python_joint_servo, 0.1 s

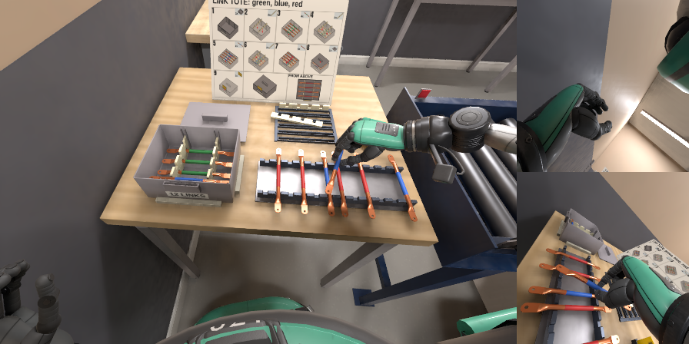R joints 78 95 -96 118 141 -29 -74, 409 -264 84, 19 30 -93, 54 76 36, 0, tips 15 36 125, 16 55 126, 7 44 65, -10 41 58, -21 38 54. L joints -56 17 -3 124 24 82 65, 205 245 193, 65 -45 61, -16 -87 -46, 21, tips 15 -29 124, 21 -64 126, 4 -65 125, -12 -65 122, -28 -67 110. Torso joints 280. Base. Head -10 49. Camera 114 -13 481, 58 -11 -81, -17 -99 1
right.servo_j([1.355, 1.652, -1.675, 2.065, 2.458, -0.501, -1.287])
right.gripper.move(0.000)
right.move_thumb(0.015, 0.036, 0.125)
right.move_index(0.016, 0.055, 0.126)
right.move_middle(0.007, 0.044, 0.065)
right.move_ring(-0.010, 0.041, 0.058)
right.move_little(-0.021, 0.038, 0.054)
left.servo_j([-0.982, 0.296, -0.051, 2.169, 0.420, 1.438, 1.133])
left.gripper.move(0.021)
left.move_thumb(0.015, -0.029, 0.124)
left.move_index(0.021, -0.064, 0.126)
left.move_middle(0.004, -0.065, 0.125)
left.move_ring(-0.012, -0.065, 0.122)
left.move_little(-0.028, -0.067, 0.110)
torso.move(0.280)
base.move(0.000, 0.000, 0.000)
head.move(-0.168, 0.850)

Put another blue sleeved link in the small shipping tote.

right.servo_j([1.308, 1.617, -1.620, 2.164, 2.125, -0.323, -0.867])
right.move_thumb(0.016, 0.044, 0.121)
right.move_index(0.017, 0.047, 0.123)
right.move_middle(0.006, 0.044, 0.065)
right.move_little(-0.020, 0.038, 0.054)
